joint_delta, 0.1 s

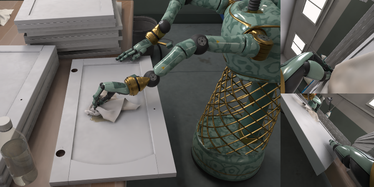R joints 105 9 64 81 50 36 -103, 527 50 -20, 28 15 -95, 84 44 32, 25, tips 47 87 62, 22 120 81, 4 129 86. L joints 101 2 -48 49 -1 22 48, 651 386 40, 66 26 -71, -65 -26 -71, 0, tips 11 -32 105, 18 -39 105, 3 -40 106. Torso joints 419. Camera 504 1092 642, 0 -78 -62, -100 0 0

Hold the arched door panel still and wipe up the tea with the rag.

R501494493491528496482485i500499501m501490509 L493501497497508501497500t507463480i495522486m501513492
